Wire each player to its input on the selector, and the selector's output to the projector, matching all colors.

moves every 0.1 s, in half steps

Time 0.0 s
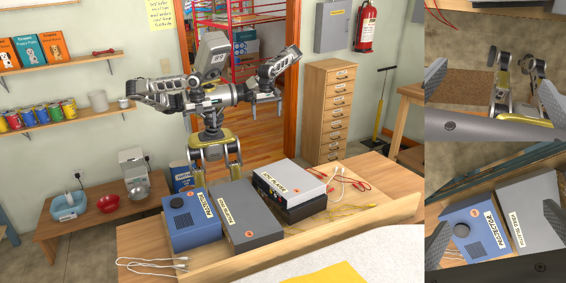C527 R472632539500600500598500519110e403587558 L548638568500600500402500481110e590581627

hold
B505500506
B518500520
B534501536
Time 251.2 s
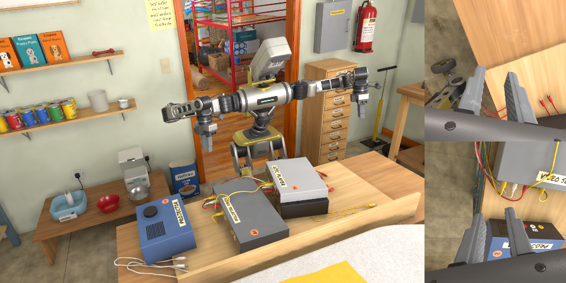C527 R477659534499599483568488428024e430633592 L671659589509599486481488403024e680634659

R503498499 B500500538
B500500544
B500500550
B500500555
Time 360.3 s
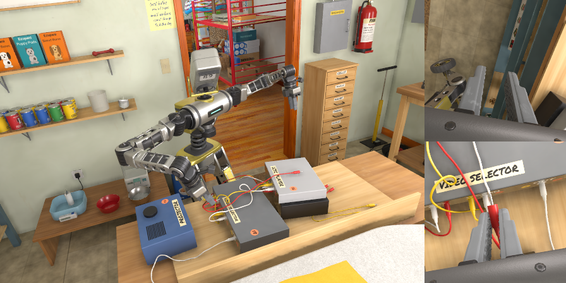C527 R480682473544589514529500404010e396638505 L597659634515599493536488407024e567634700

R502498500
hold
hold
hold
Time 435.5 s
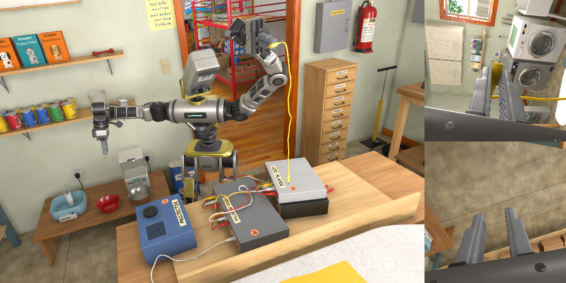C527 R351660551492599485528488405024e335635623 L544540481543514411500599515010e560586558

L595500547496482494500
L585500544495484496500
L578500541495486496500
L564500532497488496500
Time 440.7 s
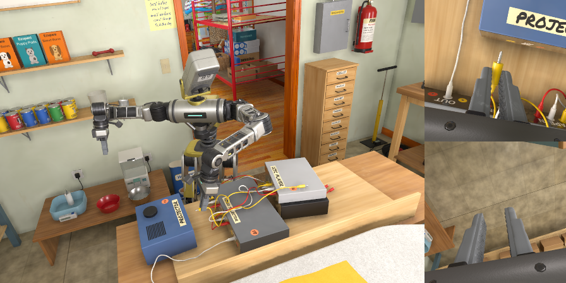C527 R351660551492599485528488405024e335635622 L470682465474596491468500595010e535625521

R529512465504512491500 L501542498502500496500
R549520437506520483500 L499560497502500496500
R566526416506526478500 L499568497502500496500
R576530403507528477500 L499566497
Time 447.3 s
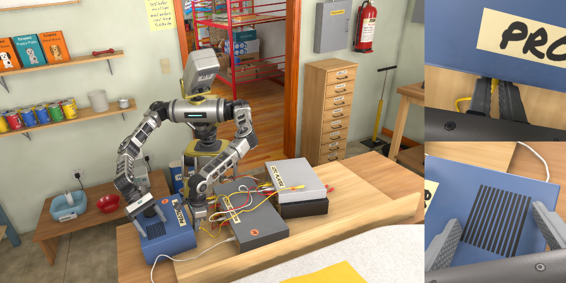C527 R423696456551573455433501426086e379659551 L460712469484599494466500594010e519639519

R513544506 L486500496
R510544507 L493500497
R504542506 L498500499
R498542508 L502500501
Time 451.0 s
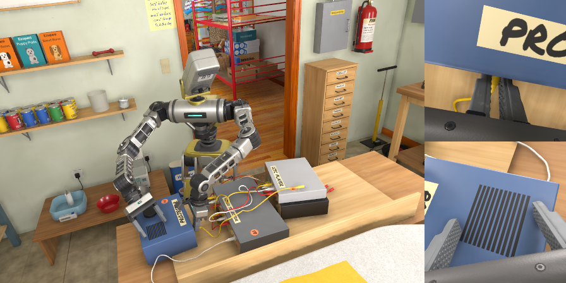C527 R423696456552573455433503426087e379660551 L460712469481598493466500594010e522639519

hold
L495500496
L491500496
L489500495
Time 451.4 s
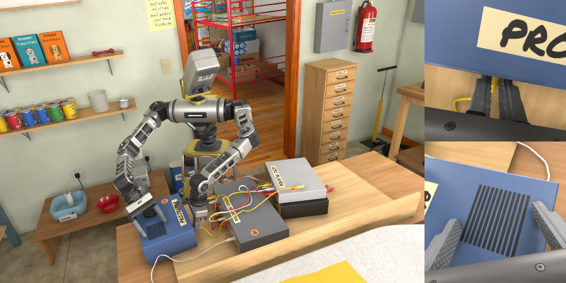C527 R423696457552573455433502426086e379660551 L460712469482598494466500594010e521639519

hold
hold
L496500498
L502500501
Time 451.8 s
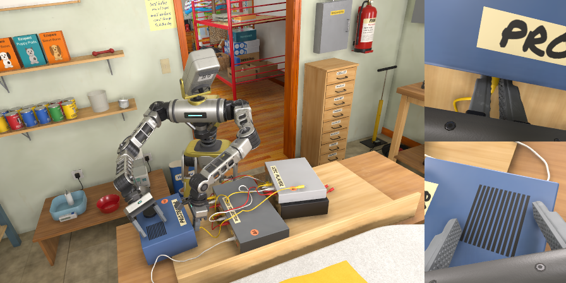C527 R423696457552573455433502426087e379660551 L460712469482598493466500594010e521639519

L504500502
hold
hold
L502500501500500500514
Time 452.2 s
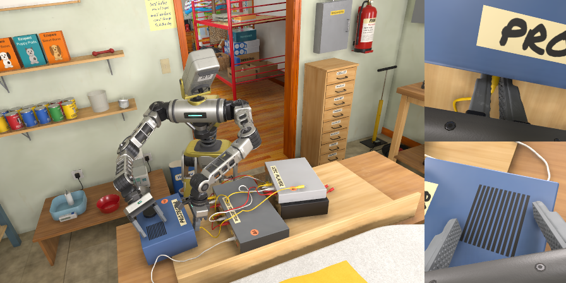C527 R423696457552572455433503426087e379660551 L460712469481598493466500594010e522639519

hold
hold
hold
L501498498
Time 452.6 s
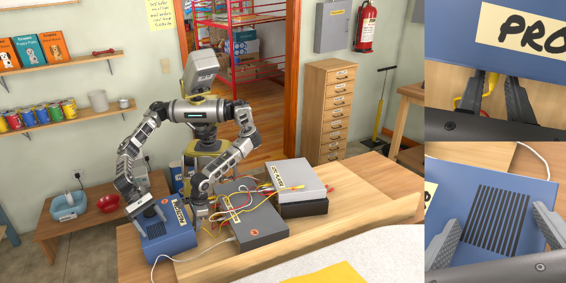C527 R423696457552572455433503426087e379660551 L460712470481598493466500594024e523638519

L507478499
L513452501500502500500
L519422507501506498500e525450503
L520398509503510499500e529436509
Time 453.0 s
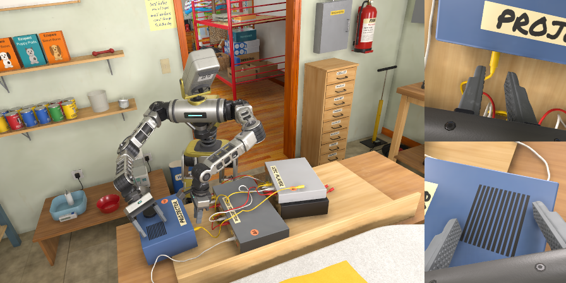C527 R423696457552572455433503426087e379660551 L463699471481598493469501595024e527632519

L526384515502512496500e533434513
L537386520502512496500
L563404531503508495500
L589430541503502493500
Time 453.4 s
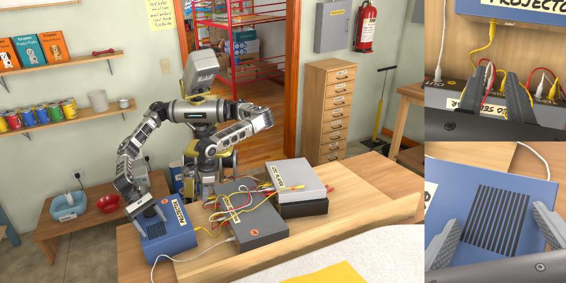C527 R423696457552572455433503426087e379660551 L474676477484599495475501597024e537619523

L609458551504498491500
L619480553504496491500
L622490555504494491500
L622490555505492489500
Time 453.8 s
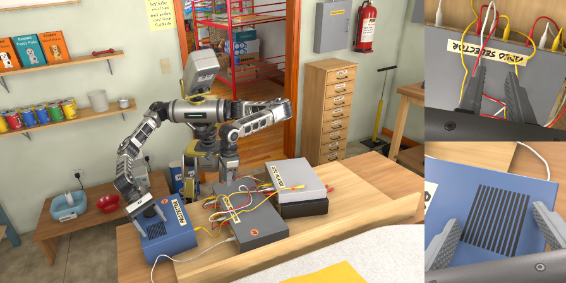C527 R423696457552572455433503426087e379660551 L499671489490599496472501596024e558616533

L622490555505492489500
L622492555504494491500
L623494553504492491500
L624496551505492489500
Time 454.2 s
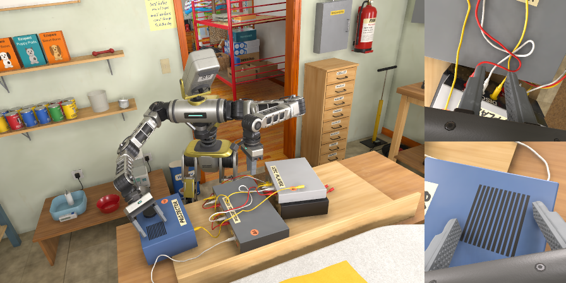C527 R423696457552572455433503426087e379660551 L524668501496600498467501594024e576620549

L626500546505490489500
L628504542504490491500
L630506539504490491500
L629510536505488489500
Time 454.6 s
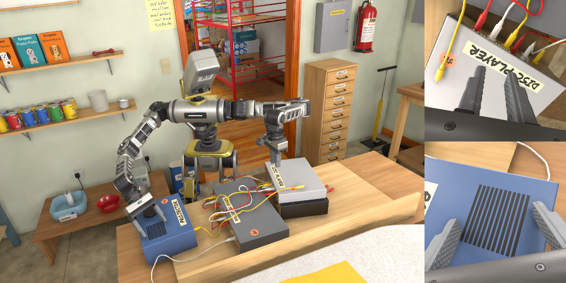C527 R423696457552572455433503426087e379660551 L551668511502600500460500592024e588630566

L630512534505488489500
L632512533506488492500
L634510534506488492500
L632512533504488491500
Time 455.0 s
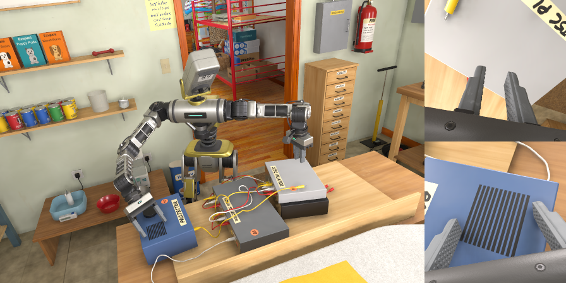C527 R423696457552572455433503426087e379660551 L579670518507600504453500588024e592639580

L631518532505488489500
L627528531507488490500
L613554522506490492500e503502537
L597582510503492493500
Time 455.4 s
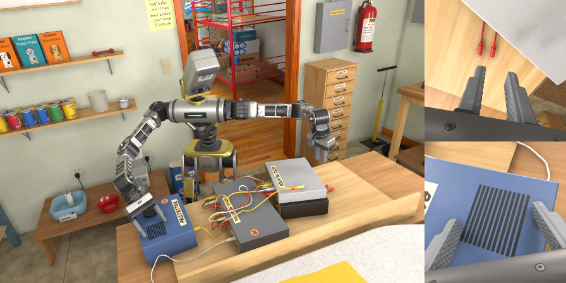C527 R423696457552573455433503426087e379660551 L603679524512599508446499584024e593643588

L574606497503494493500
L550618488
L530602488
L520572490
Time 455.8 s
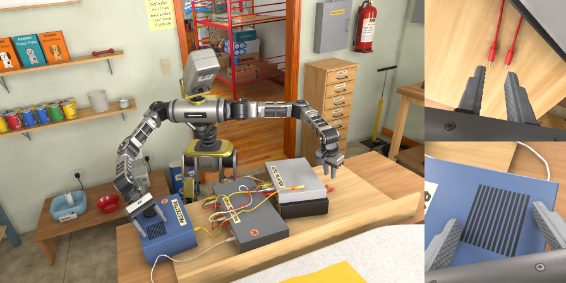C527 R423696457552573455433503426087e379660551 L613700523513599510445499583024e593641589

L512538493
hold
L501504498501500498500
L499502497
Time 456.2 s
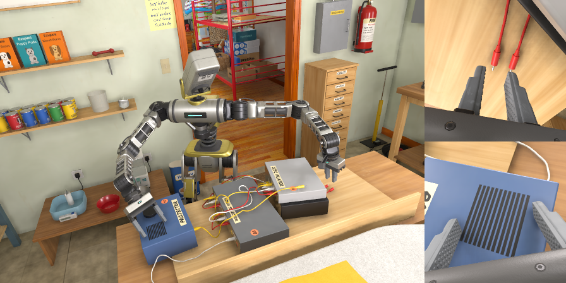C527 R423696457552572455433503426087e379660551 L614703523514598510445500583024e593641588

hold
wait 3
L500502496
hold
hold
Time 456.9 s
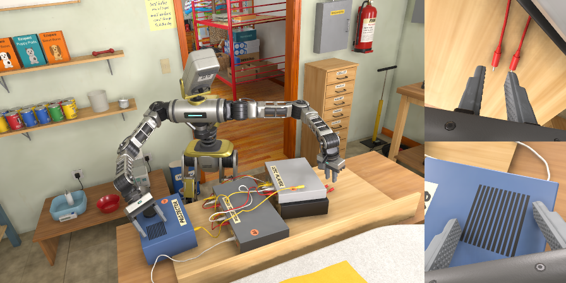C527 R423696457552572455433503426087e379660551 L614703522514598510445500583024e593641587

hold
L501526503503498493500
L504552506508498488500
L507570508507498490500
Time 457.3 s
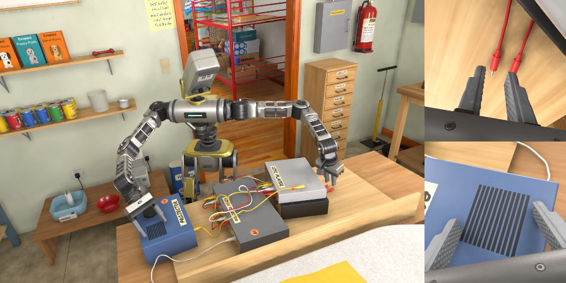C527 R423696457552572455433503426087e379660551 L614710523519597513444500583024e593640586

L511572510505500494500
L510558507
L505538503501500498500
hold
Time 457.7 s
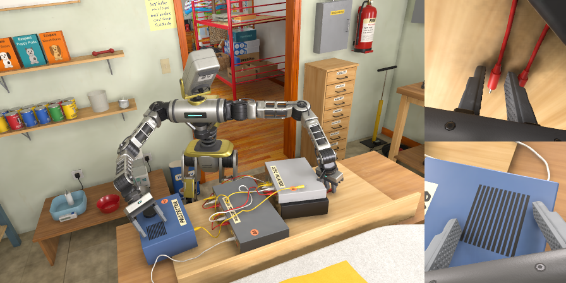C527 R423696457552573455433503426087e379660551 L616720525522597515444500583024e592639582

L501504498
L501502498
L501502498500500500475
hold
hold
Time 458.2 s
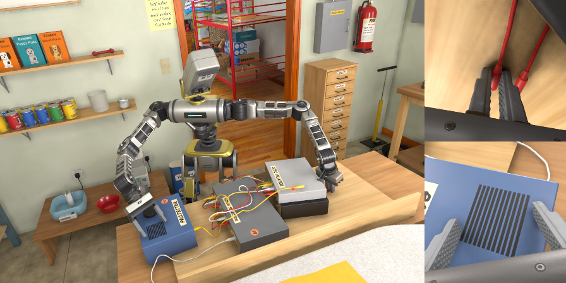C527 R423696457552572455433503426087e379660551 L616721525522597515444500583010e592639582

hold
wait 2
L509490504504500495500
L519476511508502488500
L527464517510504483500e500508513
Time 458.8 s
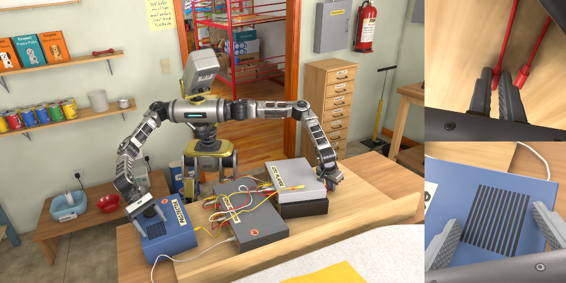C527 R423696457552572455433503426087e379660551 L617719525523596516444500583010e592639583

L532460521513504482500
L532454521515506478500
L533448520517508473500
L534442518518512471500
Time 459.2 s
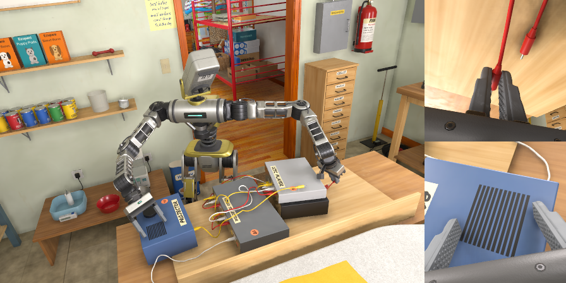C527 R423696457552572455433503426087e379660551 L623709529539589522449501586010e592640585

L533438515519514469500
L531434514518516466500
L529432514518516466500
L526430510515516467500
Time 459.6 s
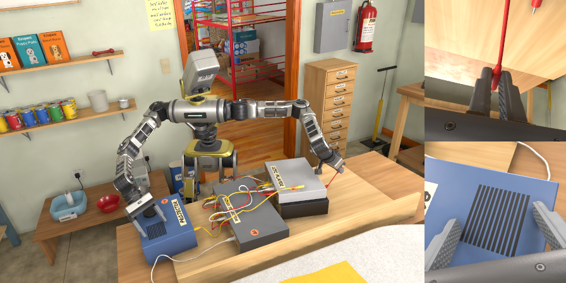C527 R423696457552573455433503426087e379660551 L627697530557578525459501591010e593640587

L522428506513518468500e500502518
L515424500512518470500e500506518
L511422496509520471500
L506422492508520473500
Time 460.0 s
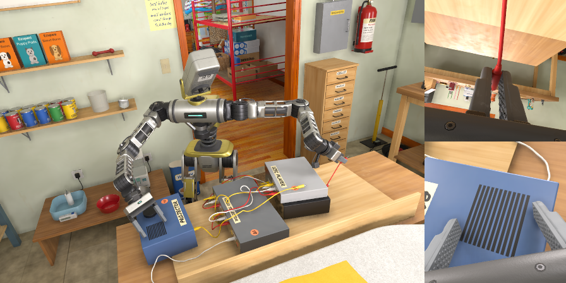C527 R423696457552573455433503426087e379660551 L630682530576562520474500597010e593640591

L502422492506520474500
L499424488505522476500
L497422488505522476500e501484516
Re501506503 L497422488503520475500e500474518
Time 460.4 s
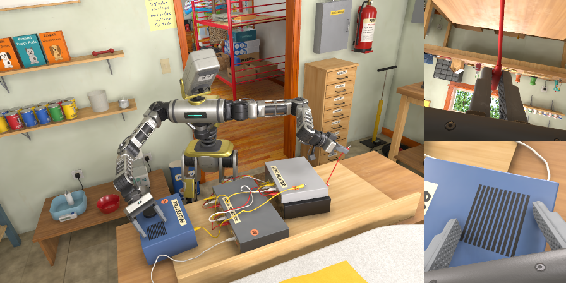C527 R423696457552573455433503426087e379660551 L629667528587549508491500600010e593639594

Re501510503 L497422488500520476500e500472518
L497428488499518478500e498476514
L497438488500516480500e499480517
L499460493500510487500e499484513
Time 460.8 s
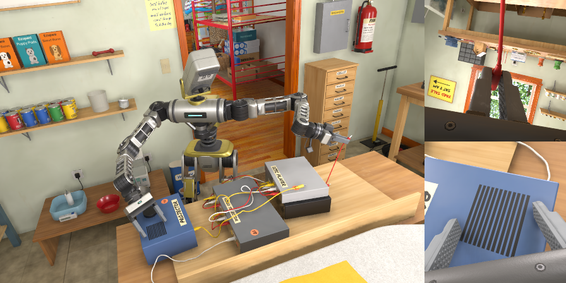C527 R423696457552573455433503426087e379660551 L628654525593537496504500600010e593634597

Le499492506
hold
hold
L486488491498504495500
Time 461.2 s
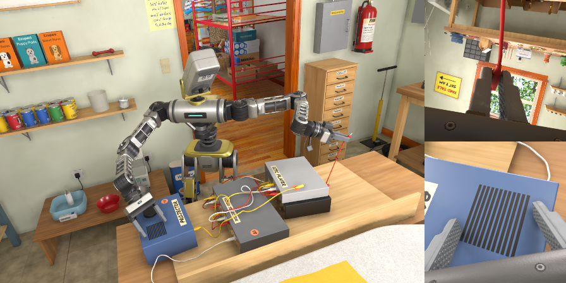C527 R423696457552573455433503426087e378660551 L627652525593535494506500600010e593633598

L470484484499510493500e499490493
L457482478500514491500
L451482477498516490500
L450480474498518490500
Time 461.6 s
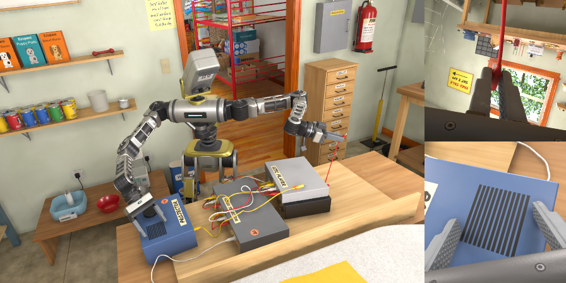C527 R423696457552573455433503426087e379660551 L619650521594530485516500599010e593631597

L450478474498518490500
L457470478499516488500
L467458480497514488500
L478444485496512489500
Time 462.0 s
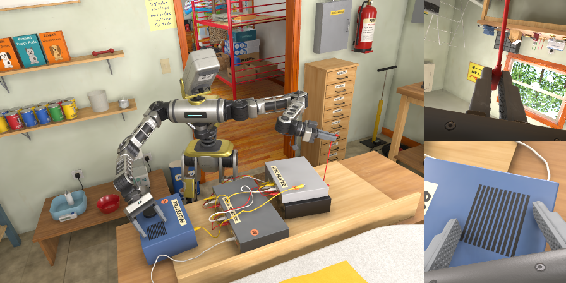C527 R423696457552573455433503426087e378660551 L611646517593525475526499596010e593631595

L487438490495510491500
L493438492497510492500
L493438492497510492500
L493434492496510489500
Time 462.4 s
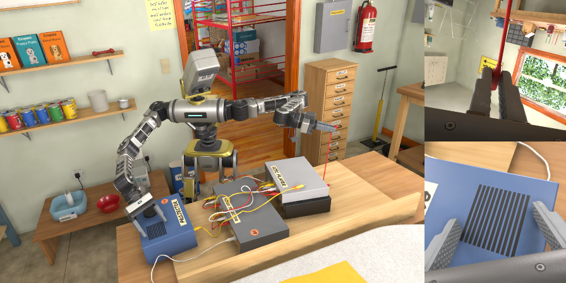C527 R423696457552573455433503426087e379660551 L609635515592520467534500594010e593631596

L493434492496510489500
L492434494495510491500
L490436493495508491500
L491440491495508491500
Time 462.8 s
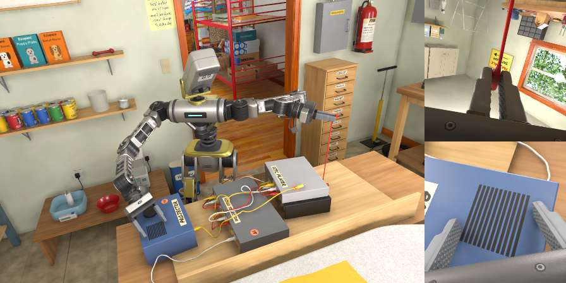C527 R423696457552573455433503426087e379660551 L608621514590514459541500591010e593631597

L493448492497508492500
L495466496e502508496
L497488496
hold
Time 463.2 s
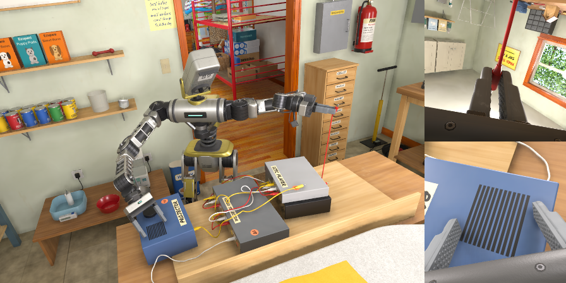C527 R423696457552573455433503426087e379659551 L607614514589511456544500590010e593632596

hold
L497500496
hold
hold
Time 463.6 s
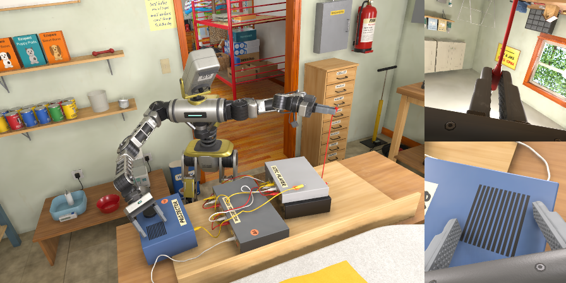C527 R423696457552573455433503426087e379659551 L607614514589511456544500590010e593632596

L497482496499502497500
L497462496
L498448499497504496500
L497440501
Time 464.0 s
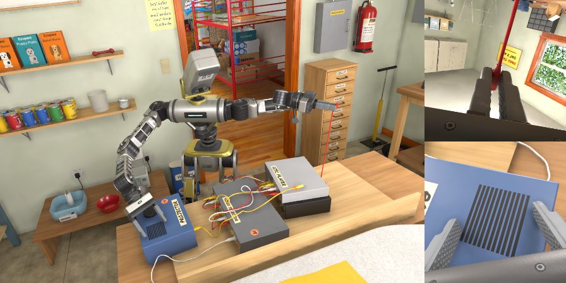C527 R423696457552573455433503426087e379659551 L607609513589510455546500589010e593632594

L497438501497504496500
L496440498
L496440498498504495500
L498442499
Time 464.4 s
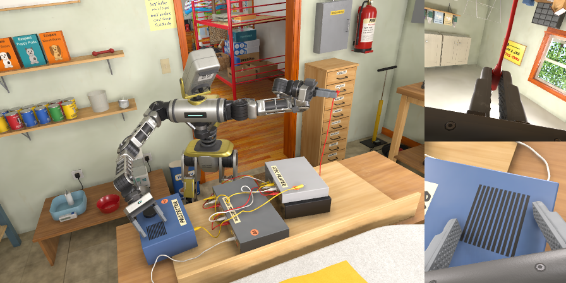C527 R423696457552573455433503426087e379659551 L607596514588508452548501588010e593632589

L502448501501504498500
L503452504501504498500
L505448509
L507442512501502498500
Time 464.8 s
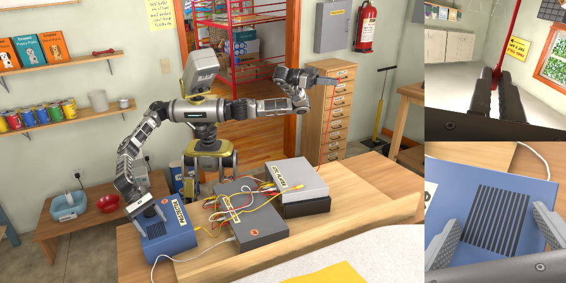C527 R423696457552572455433503426087e379660551 L608584516587507450550500587010e592632582

L507438514500504500500
L507440512
L506452507500502500500e483492450
Re501512503 L502460501e489482471
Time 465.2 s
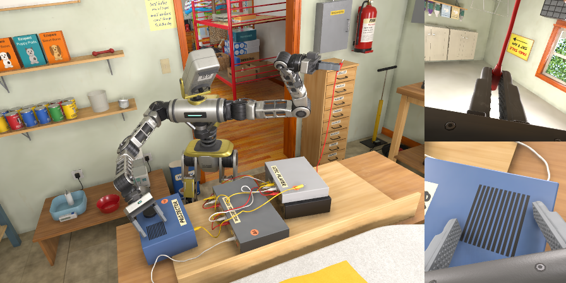C527 R423696457552572455433503426087e379660551 L609572520585507448552500585010e589631571

L500464500e493476488
L500462500e493474490
L500454500500502500500e491468487
L499440497501504498500e485454484
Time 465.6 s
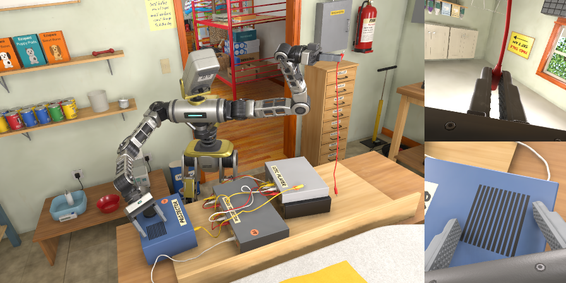C527 R423696457552572455433503426087e379660551 L610564520585507448552500585010e588625568

L499424497e481442484
L499412497498502499500e474428485
L496410498498504499500e469424490
L486430498498506499500e474440494
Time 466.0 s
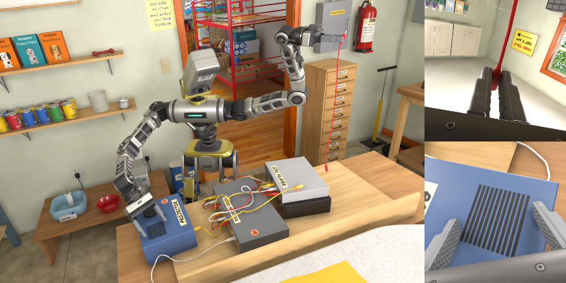C527 R423696457552572455433503426087e379660551 L610546521584507446554500584010e582610565

L476452495499508497500
L463458494499512497500
L452454495501518498500
L443466495500522500500
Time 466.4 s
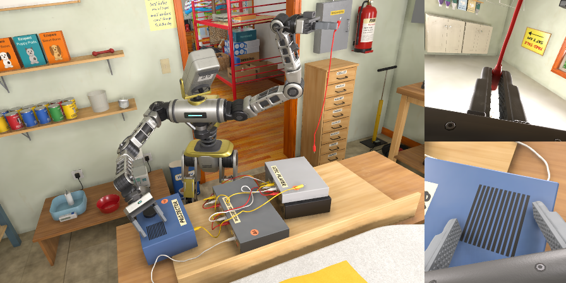C527 R423696457552573455433503426087e379660551 L603536521579506438562500579010e577602563

L444482496498524499500
L454496494498522499500
L463500494500520500500
L463502494501520498500
